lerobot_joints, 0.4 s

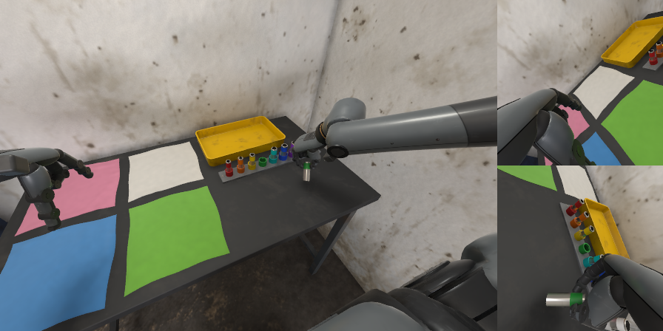R joints 2 121 -17 130 84 -35 10, 485 -389 886, -2 -33 -95, 85 49 -18, 5, tips 17 33 123, 25 63 124, 6 45 64, -14 43 57. L joints 88 101 -69 125 -89 64 -141, 470 193 1023, 0 0 -100, -99 17 0, 71, tips 17 13 122, 29 -105 124, 6 -44 75, -13 -40 67. Torso joints 551. Base. Camera 127 -31 1311, 68 -28 -68, -38 -92 0
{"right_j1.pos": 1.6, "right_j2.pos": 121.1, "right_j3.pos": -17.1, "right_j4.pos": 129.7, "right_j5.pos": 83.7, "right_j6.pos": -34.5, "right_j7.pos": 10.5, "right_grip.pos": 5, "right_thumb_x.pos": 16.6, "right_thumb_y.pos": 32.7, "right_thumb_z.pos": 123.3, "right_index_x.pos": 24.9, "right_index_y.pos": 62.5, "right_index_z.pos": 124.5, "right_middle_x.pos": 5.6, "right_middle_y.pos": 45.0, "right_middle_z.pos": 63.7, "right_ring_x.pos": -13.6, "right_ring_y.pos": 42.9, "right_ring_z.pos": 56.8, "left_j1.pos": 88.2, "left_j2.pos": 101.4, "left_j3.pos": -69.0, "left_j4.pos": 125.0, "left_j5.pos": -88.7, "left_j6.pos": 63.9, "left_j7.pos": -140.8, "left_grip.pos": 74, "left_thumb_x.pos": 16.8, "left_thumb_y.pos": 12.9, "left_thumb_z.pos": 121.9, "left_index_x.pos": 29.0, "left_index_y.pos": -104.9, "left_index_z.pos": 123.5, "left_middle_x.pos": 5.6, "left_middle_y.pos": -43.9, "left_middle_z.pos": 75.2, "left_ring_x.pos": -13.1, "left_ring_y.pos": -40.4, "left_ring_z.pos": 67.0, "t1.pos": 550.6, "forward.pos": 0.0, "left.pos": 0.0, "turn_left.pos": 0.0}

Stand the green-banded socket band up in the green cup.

{"right_j1.pos": 1.1, "right_j2.pos": 103.8, "right_j3.pos": -15.0, "right_j4.pos": 135.8, "right_j5.pos": 46.9, "right_j6.pos": -55.1, "right_j7.pos": 34.6, "right_grip.pos": 0, "right_thumb_x.pos": 22.0, "right_thumb_y.pos": 53.0, "right_thumb_z.pos": 116.1, "right_index_x.pos": 22.9, "right_index_y.pos": 42.5, "right_index_z.pos": 116.4, "right_middle_x.pos": 5.6, "right_middle_y.pos": 45.0, "right_middle_z.pos": 63.6, "right_ring_x.pos": -13.4, "right_ring_y.pos": 42.5, "right_ring_z.pos": 56.8, "left_j1.pos": 88.3, "left_j2.pos": 101.3, "left_j3.pos": -69.0, "left_j4.pos": 125.0, "left_j5.pos": -88.7, "left_j6.pos": 64.0, "left_j7.pos": -140.7, "left_grip.pos": 74, "left_thumb_x.pos": 16.8, "left_thumb_y.pos": 12.6, "left_thumb_z.pos": 122.0, "left_index_x.pos": 29.1, "left_index_y.pos": -105.0, "left_index_z.pos": 123.5, "left_middle_x.pos": 5.6, "left_middle_y.pos": -44.3, "left_middle_z.pos": 75.4, "left_ring_x.pos": -12.9, "left_ring_y.pos": -39.6, "left_ring_z.pos": 67.1, "t1.pos": 550.1, "forward.pos": 0.0, "left.pos": 0.0, "turn_left.pos": 0.0}
